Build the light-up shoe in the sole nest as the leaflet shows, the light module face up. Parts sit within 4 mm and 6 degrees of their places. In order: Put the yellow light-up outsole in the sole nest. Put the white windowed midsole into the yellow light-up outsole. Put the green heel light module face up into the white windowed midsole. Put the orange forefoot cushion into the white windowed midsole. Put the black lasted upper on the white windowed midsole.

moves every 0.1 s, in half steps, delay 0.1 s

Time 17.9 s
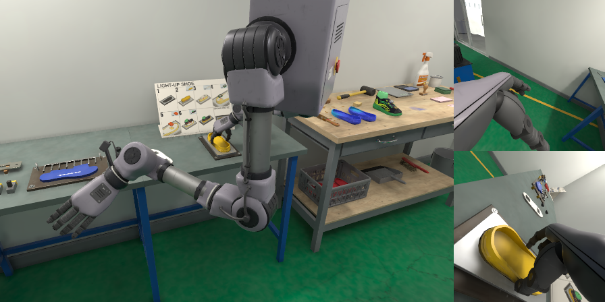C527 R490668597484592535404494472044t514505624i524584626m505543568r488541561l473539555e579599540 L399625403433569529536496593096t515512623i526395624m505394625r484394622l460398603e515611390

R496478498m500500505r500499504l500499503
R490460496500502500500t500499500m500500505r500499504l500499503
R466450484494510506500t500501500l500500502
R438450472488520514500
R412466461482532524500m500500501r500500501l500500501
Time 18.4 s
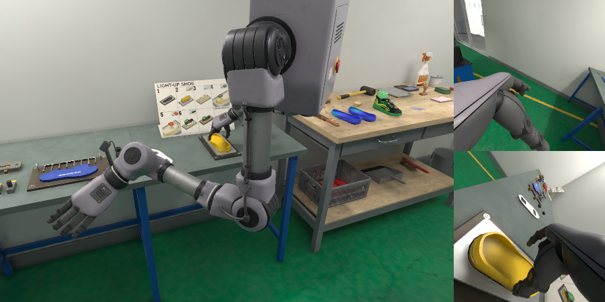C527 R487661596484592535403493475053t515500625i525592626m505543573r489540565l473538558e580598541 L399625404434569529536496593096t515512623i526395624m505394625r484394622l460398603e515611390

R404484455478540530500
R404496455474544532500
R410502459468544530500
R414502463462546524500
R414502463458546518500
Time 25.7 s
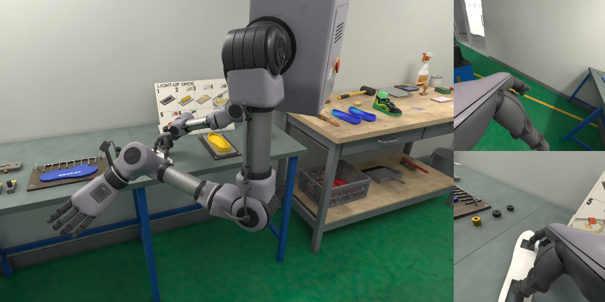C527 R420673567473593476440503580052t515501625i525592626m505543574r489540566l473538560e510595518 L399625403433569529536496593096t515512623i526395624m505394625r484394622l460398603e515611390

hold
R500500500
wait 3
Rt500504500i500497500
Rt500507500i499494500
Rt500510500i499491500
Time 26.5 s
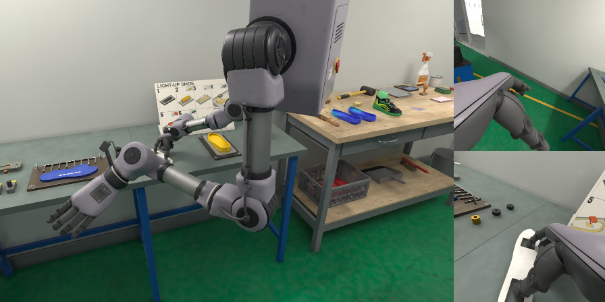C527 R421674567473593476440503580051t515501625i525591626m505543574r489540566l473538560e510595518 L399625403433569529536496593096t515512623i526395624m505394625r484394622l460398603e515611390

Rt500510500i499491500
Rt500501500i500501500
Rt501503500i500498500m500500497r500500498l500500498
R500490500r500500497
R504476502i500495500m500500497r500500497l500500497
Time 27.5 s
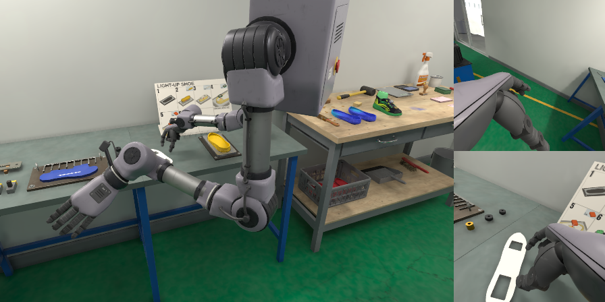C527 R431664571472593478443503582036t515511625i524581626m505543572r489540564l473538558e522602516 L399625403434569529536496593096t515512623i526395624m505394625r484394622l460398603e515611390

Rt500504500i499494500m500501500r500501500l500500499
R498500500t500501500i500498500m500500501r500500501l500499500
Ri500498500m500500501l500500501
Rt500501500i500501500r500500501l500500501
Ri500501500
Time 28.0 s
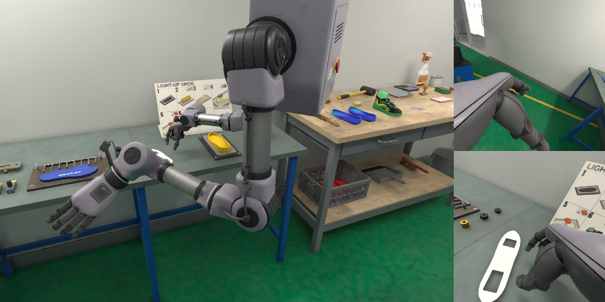C527 R433663572472593477444503583033t515512625i523577626m505544575r489540567l473537560e526604516 L399625403434569529536496593096t515512623i526395624m505394625r484394622l460398603e515611390

R498500500t500501500i500502500
R484498494500498500500t500496500i500505500
R464496484500496500500t500493500i501508500
R448498478500494500500t500490500i501510500
R444502476500492500500t500490500i501510500
R456510480
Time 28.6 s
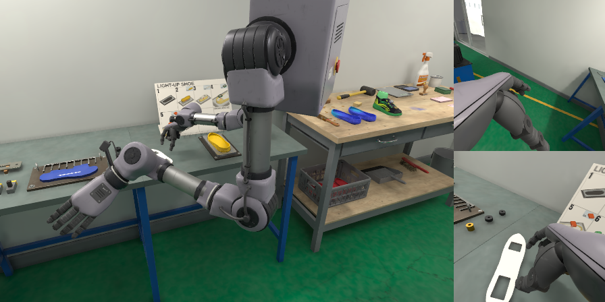C527 R427662570473593477442503581043t515507625i524586626m505544575r489540567l473537560e521602516 L399625403433569529536496593096t515512623i526395624m505394625r484394622l460398603e515611390

R474516488
R490516494
hold
hold
hold
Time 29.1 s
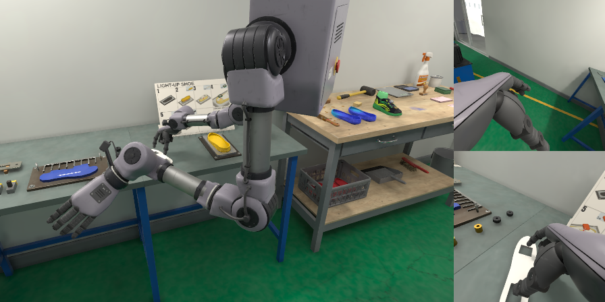C527 R421665567473593476440503580053t515500625i525593626m505544575r489540567l473537560e514598516 L399625403433569529536496593096t515512623i526395624m505394625r484394622l460398603e515611390

hold
R500524502500498502500
R498546502
R500548502
R500532500
hold
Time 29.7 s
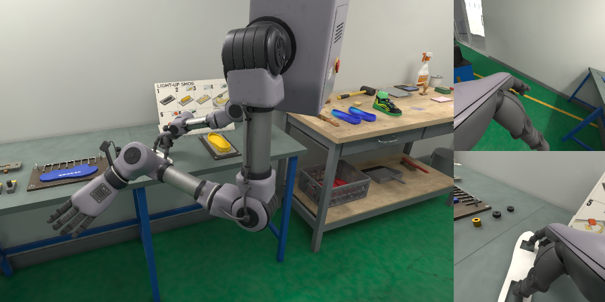C527 R420673567473593476439503579053t515500625i525593626m505544575r489540567l473537560e511596518 L399625403433569529536496593096t515512623i526395624m505394625r484394622l460398603e515611390

R502506500
R500500500
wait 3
Rt500502500i500498500
Rt500505500i499494500
Rt500508500i499491500
Rt500510500i499490500
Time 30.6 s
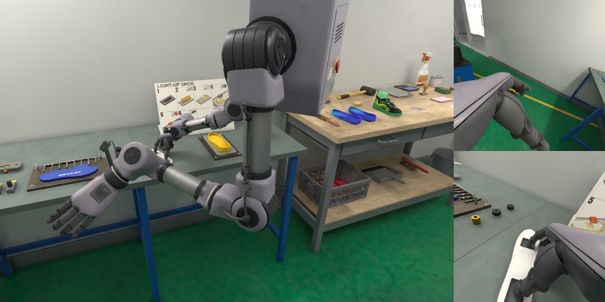C527 R420674567473593476439503579050t515502625i524590626m505544575r489540567l473537560e510595519 L399625403433569529536496593096t515512623i526395624m505394625r484394622l460398603e515611390

Rt500510500i500496500
Rt501500500i500499500m500500499r500500499
Rt501502500i500495500m500500497r500500497l500500498
hold
R500494500t500504500m500500497r500500497l500500497
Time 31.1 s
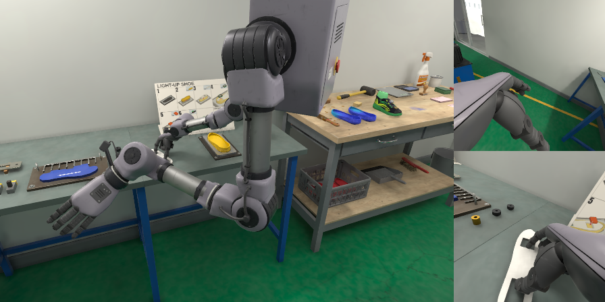C527 R420674567473593476439503579043t515507625i524585626m505544573r489540565l473537559e510595519 L399625403433569529536496593096t515512623i526395624m505394625r484394622l460398603e515611390

R500484500t500505500i500495500m500500497r500500497
R510468504t500505500m500500497r500500497l500500498
R528454512500504500500t500505499i500495499m500500497r500500497l500500498
R554452524500506500500t500505499i500495499m500500497r500501498l500501498
R562464528500508498500t500499500i500500499m500500506r500500506l500500504
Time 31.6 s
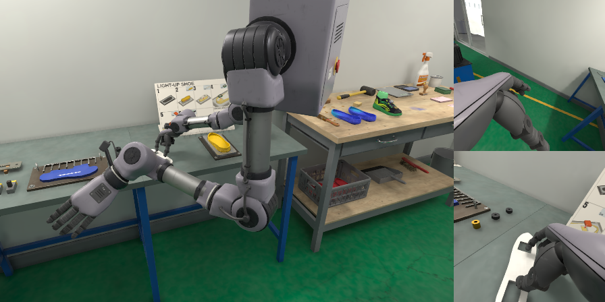C527 R423668568473593476440503580034t515512624i523578626m505544569r489540560l473537555e515599517 L399625403434569529536496593096t515512623i526395624m505394625r484394622l460398603e515611390

R540484518t500500501i500502500
hold
R498500500t500501500i500501501
hold
R500500500i500501500
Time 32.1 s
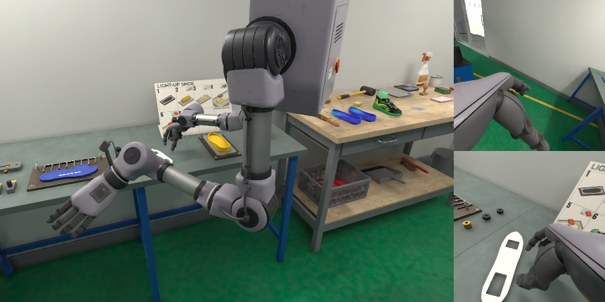C527 R431663572472593477443503582032t515514625i523578625m505544574r489540566l473537559e524603516 L399625403433569529536496593096t515512623i526395624m505394625r484394622l460398603e515611390

R480498490500498500500t500496500i501504500
R452494478500494500500t500492500i501508500
R446500476500494500500t500490500i501510500
R456514480500496500500t500490500i501509500
R480518488500498500500
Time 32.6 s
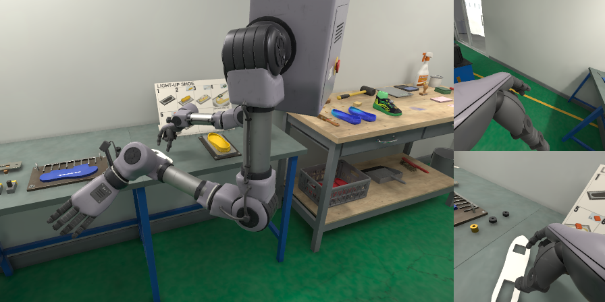C527 R423663568473593476440503580043t515507625i524587626m505544574r489540566l473537559e517600516 L399625403433569529536496593096t515512623i526395624m505394625r484394622l460398603e515611390

R492510494
R498502500
hold
hold
hold
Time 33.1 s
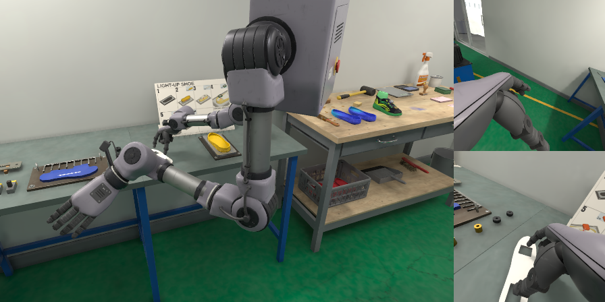C527 R421665567473593476440503580053t515500625i525592626m505544574r489540566l473537559e514598516 L399625403433569529536496593096t515512623i526395624m505394625r484394622l460398603e515611390

R500524500
R498546502
R500546500
R500530500500500502500
R502516500
hold
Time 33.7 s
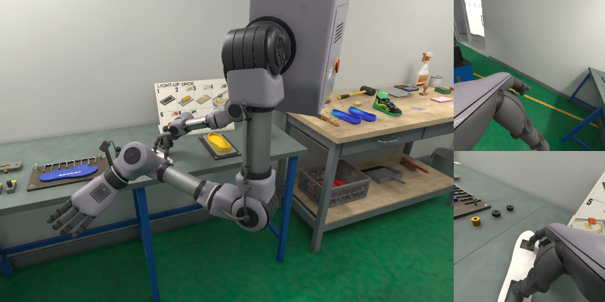C527 R420673567473593476439503580053t515500625i525592626m505544574r489540566l473537559e510595518 L399625403433569529536496593096t515512623i526395624m505394625r484394622l460398603e515611390

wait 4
Rt500501500i500499500
Rt500504500i500495500
Rt500508500i499492500
Rt500510500i499490500
Rt500510500i500496500
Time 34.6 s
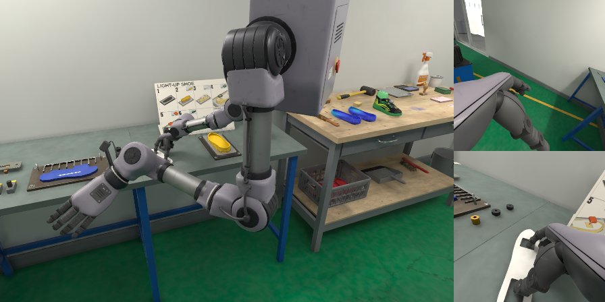C527 R421674567473593476439503580046t515504625i524587626m505544574r489540566l473537559e510595519 L399625403433569529536496593096t515512623i526395624m505394625r484394622l460398603e515611390

Rt500501500i500499500
Rt501503500i500495500m500500497r500500498l500500498
Ri500494500r500500497
R500500498t500504500i499494500m500500497r500500497l500500497
R500490498t500505500i500494500m500500497r500500497
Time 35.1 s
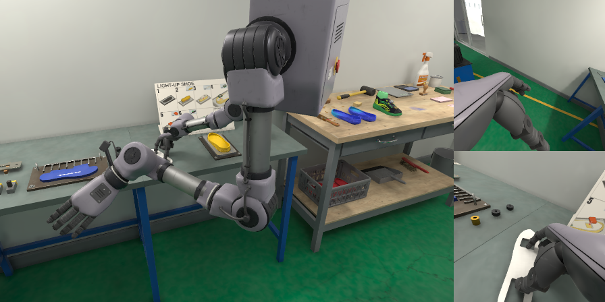C527 R420674567473593476439503580041t515508625i524583626m505544572r489540564l473537558e510595519 L399625404433569529536496593096t515512623i526395624m505394625r484394622l460398603e515611390

R504478500t500505500m500500497r500500497l500500498
R518462510500502500500t500505500i499495500m500500497r500500497l500501498
R538450518500504500500t500505499i500495499m500500497r500501498
R566454528500508498500t500498500i500501500m500500506r500500506l500500504
R554474522t499500500m500500506r500500506
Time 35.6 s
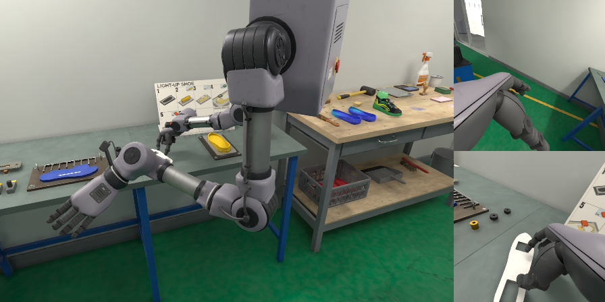C527 R424667569472593477441503581029t515515624i523575626m505544567r489541560l473538555e517600516 L399625403434569529536496593096t515512623i526395624m505394625r484394622l460398603e515611390

R526492512t500499500m500500505r500499505
Rm500500502
Ri500501500l500500501
R482498490500498500500t500497500i500504500
R454494478500494500500t500493500i501507500
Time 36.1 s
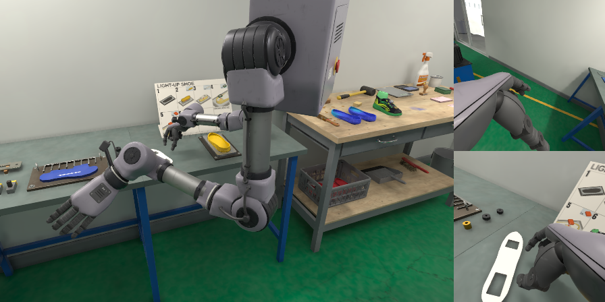C527 R431663572472593477443503582032t515514624i523578626m505543574r489540566l473538559e524603516 L399625403433569529536496593096t515512623i526395624m505394625r484394622l460398603e515611390

R440500474500492500500t500490500i501510500
R450514480500494500500t500489500i501511500
R476518490
hold
R498500498
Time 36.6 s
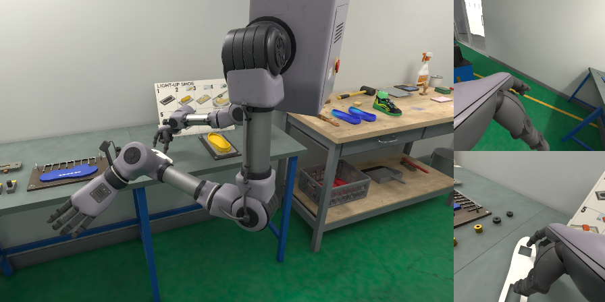C527 R420665567474593476439503579051t515502624i525592626m505543574r489540566l473538560e514598516 L399625403433569529536496593096t515512623i526395624m505394625r484394622l460398603e515611390

hold
R500500500
hold
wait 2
R500516502
R502532502
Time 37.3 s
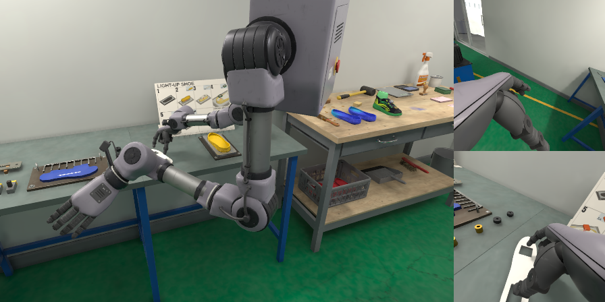C527 R420665567473593476439503579053t515500624i525593626m505543574r489540566l473538560e514598516 L399625403433569529536496593096t515512623i526395624m505394625r484394622l460398603e515611390

R502538502
R502536500
R500526500
R500518500
hold
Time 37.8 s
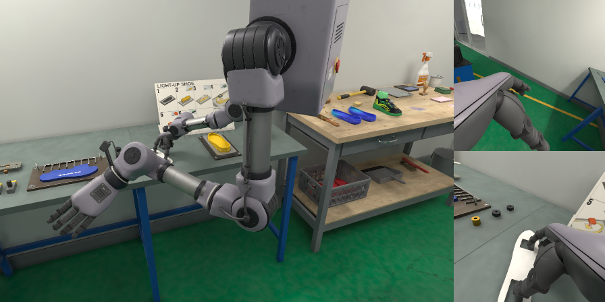C527 R420673567473593476439503579053t515500624i525593626m505543574r489540566l473538560e510595518 L399625403433569529536496593096t515512623i526395624m505394625r484394622l460398603e515611390

hold
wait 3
Rt500504500i500497500
Rt500508500i499494500
Rt500510500i499491500
Rt500510500i499490500
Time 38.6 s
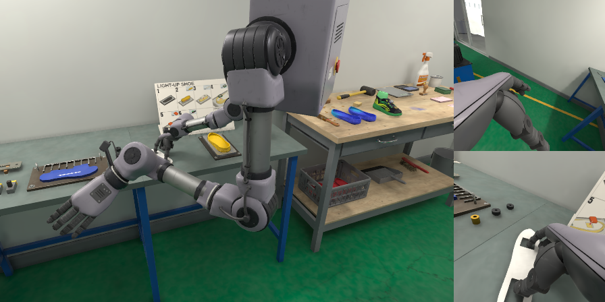C527 R421674567473593476439503579047t515504624i524589626m505543574r489540566l473538560e510594519 L399625403433569529536496593096t515512623i526395624m505394625r484394622l460398603e515611390

Rt500501500i500500499
Rt501504500i500497500m500500498r500500498l500500499
R500494500t501505500i500496500m500500497r500500497l500500497
R500484500t501506500i500494500m500500497r500500497
R510470506t500506500i500494500m500500497r500500497l500500497
R528454512500502500500t500505500i500495500m500500497r500500497l500500498
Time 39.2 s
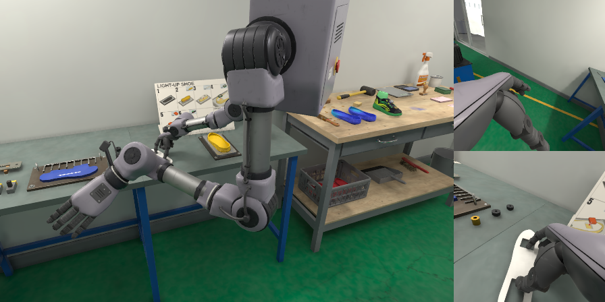C527 R420673567473593476439503579037t515511624i524582626m505544572r489540564l473538557e510595518 L399625403433569529536496593096t515512623i526395624m505394625r484394622l460398603e515611390

R554452524500506500500t500505500i500496500m500500497l500500498
R562466526500508500500t500498500i500499500m500500505r500500504l500500504
R540484518t499498500r500500505
hold
Rm500500501
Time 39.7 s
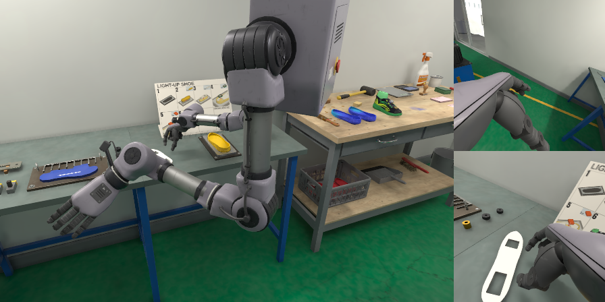C527 R431664572472593477443503582032t515514624i523578625m505543573r489540565l473538559e524603516 L399625404434569529536496593096t515512623i526395624m505394625r484394622l460398603e515611390

R492498496t500498500i500503500
R468496486500496500500t500494500i500506500
R444496476500492500500t500491500i501509500
R444504476t500489500i501510500
R464516484500496500500i501508500
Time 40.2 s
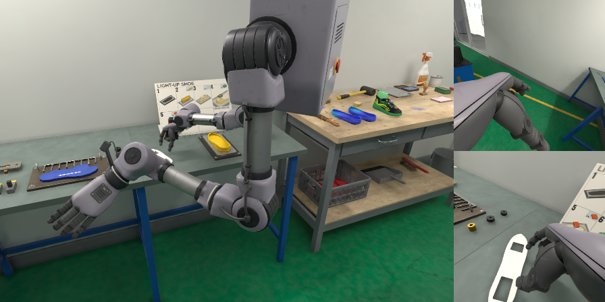C527 R425663569473593476440503580040t515509624i524584626m505543574r489540566l473538560e518601516 L399625403433569529536496593096t515512623i526395624m505394625r484394622l460398603e515611390

Rt500495500
R496504498
hold
hold
hold
R500516500
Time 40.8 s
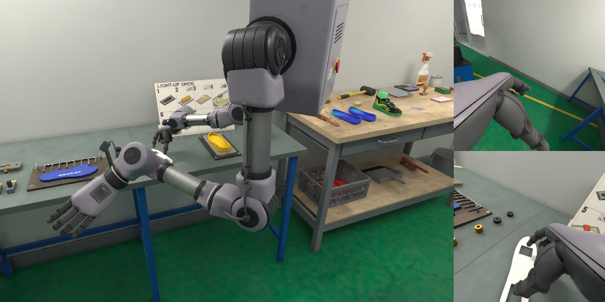C527 R420665567473593476439503579053t515500624i525592626m505543574r489540566l473538560e514598516 L399625403433569529536496593096t515512623i526395624m505394625r484394622l460398603e515611390

R500532502
R502538502
R502536500
R500526500
R500518500
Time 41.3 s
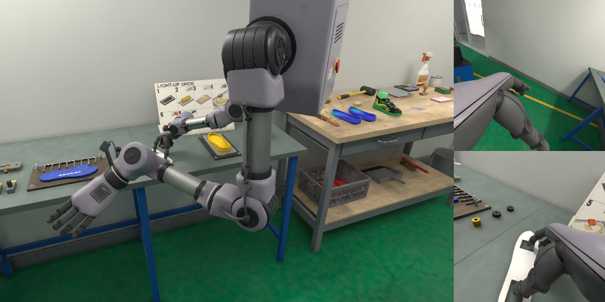C527 R420673567473593476439503579053t515500624i525592626m505543574r489540566l473538560e511595518 L399625403433569529536496593096t515512623i526395624m505394625r484394622l460398603e515611390

hold
hold
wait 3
Rt501503500i500496500
Rt500507500i499493500
Rt500510500i499490500
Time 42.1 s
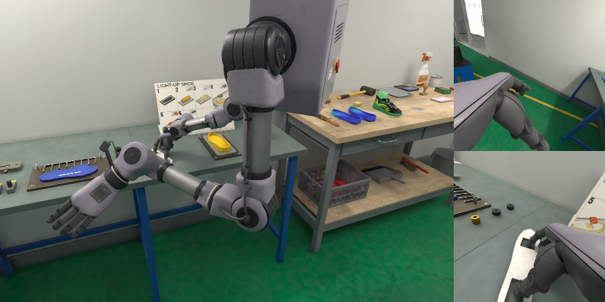C527 R420674567473593476439503579050t515502624i524590626m505543574r489540566l473538560e509594519 L399625403433569529536496593096t515512623i526395624m505394625r484394622l460398603e515611390

Rt500511500i500495500
Rt501500500i500499500
Rt501503500i500495500m500500498r500500499l500500499
R500494500i499493500m500500497r500500497l500500497
R500484500t500505500m500500497
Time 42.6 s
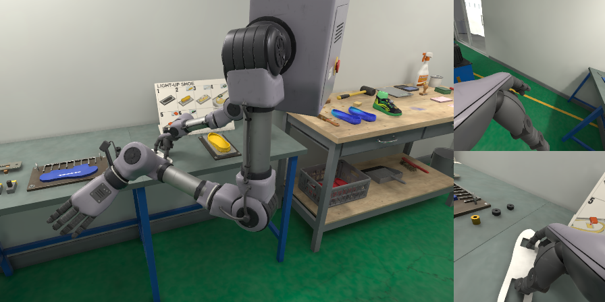C527 R420674567473593476439503579042t515507624i524585626m505543573r489540565l473538559e509594519 L399625403433569529536496593096t515512623i526395624m505394625r484394622l460398603e515611390

R510470504500502500500t500506500i500495500m500500497r500500497l500500498
R526454512500504500500t500506500i500495500m500500497r500500497l500500498
R554450524500506500500t500505500i500495500m500500497l500500498
R562464526500506500500t500499500i500501500m500500505r500500504l500500503
R540484518t499500500r500500505
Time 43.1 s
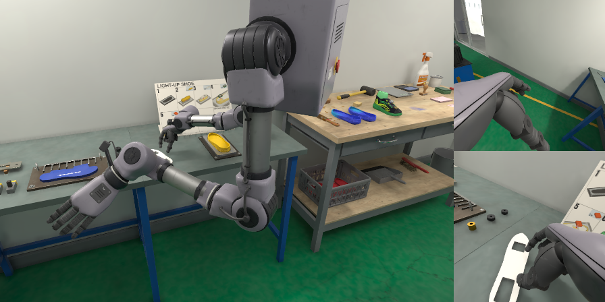C527 R428664570472593477442503581029t515515624i523575626m505543569r489540561l473538555e519601516 L399625403434569529536496593096t515512623i526395624m505394625r484394622l460398603e515611390

R512496506
hold
hold
R474498488500496500500t500499500
R446498476500494500500t500496500i500504500
